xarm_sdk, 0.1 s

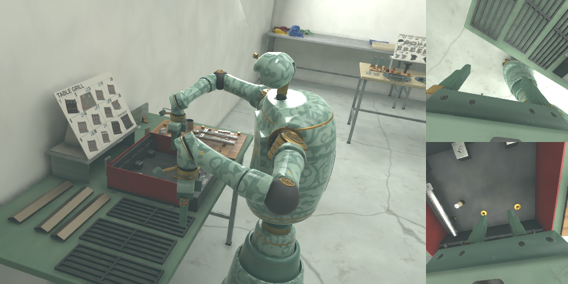R 470 -236 145, 1 0 -100, -27 -96 -1, 44. L 383 399 236, -1 0 -100, 0 -100 0, 110. Base. Camera 346 1387 925, -2 -91 -42, -100 -2 10
right.set_servo_cartesian([470.4, -236.1, 144.6, -179.5, -0.6, -15.9])
right.set_gripper_position(341)
left.set_servo_cartesian([382.8, 398.6, 236.2, -179.9, 0.4, 0.0])
left.set_gripper_position(850)
base.move(0.0, 0.0, 0.0)

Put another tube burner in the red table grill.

right.set_servo_cartesian([445.3, -287.7, 145.8, -180.0, -0.2, -15.9])
left.set_servo_cartesian([382.9, 398.9, 236.2, -179.9, 0.4, 0.0])
